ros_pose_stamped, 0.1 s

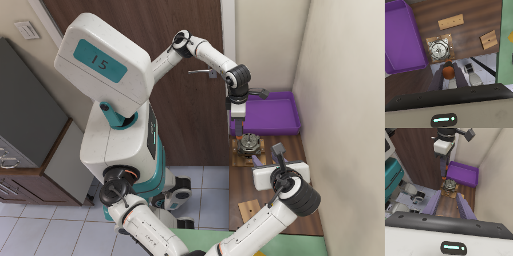R 505 -184 323, -1 77 -63, 100 0 0, 50. L 467 23 230, 0 0 -100, -22 -97 0, 29. Base. Camera 347 -581 970, -6 66 -75, 99 -8 -15
right_pose: {position: {x: 0.5046, y: -0.1835, z: 0.3233}, orientation: {x: -0.638, y: -0.640, z: -0.300, w: 0.304}}
right_gripper: {position: 0.0498}
left_pose: {position: {x: 0.4671, y: 0.0232, z: 0.2299}, orientation: {x: -0.994, y: 0.113, z: -0.001, w: 0.001}}
left_gripper: {position: 0.0286}
base: {forward: 0.0000, left: 0.0000, turn_left: 0.000}

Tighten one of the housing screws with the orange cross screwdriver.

right_pose: {position: {x: 0.5051, y: -0.1833, z: 0.3232}, orientation: {x: -0.639, y: -0.640, z: -0.300, w: 0.304}}
left_pose: {position: {x: 0.4677, y: 0.0245, z: 0.2259}, orientation: {x: -0.944, y: 0.330, z: -0.001, w: 0.001}}
left_gripper: {position: 0.0002}
base: {forward: -0.0002, left: 0.0000, turn_left: 0.000}
